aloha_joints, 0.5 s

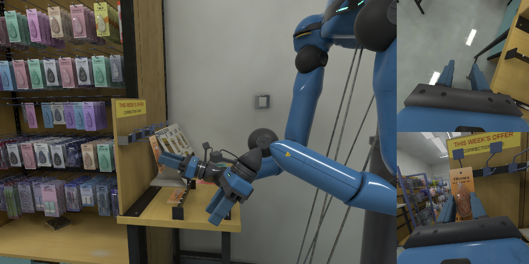R joints -31 5 80 51 36 122, 623 -11 209, 95 3 31, 2 -100 5, 36. L joints -13 -17 132 -15 -84 -156, 429 195 117, 55 14 -82, 24 -97 0, 40. Torso joints 693. Base. Camera 384 719 410, 15 -98 -14, -99 -15 -2
[-0.221, -0.299, 2.309, -0.259, -1.459, -2.723, 0.43, -0.539, 0.096, 1.403, 0.895, 0.632, 2.131, 0.38, 0.693, 0.000, 0.000, 0.000]

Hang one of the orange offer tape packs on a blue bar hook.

[-0.221, -0.299, 2.309, -0.259, -1.459, -2.723, 0.43, -0.526, 0.129, 1.339, 0.834, 0.649, 2.198, 0.00, 0.693, 0.000, 0.000, 0.000]
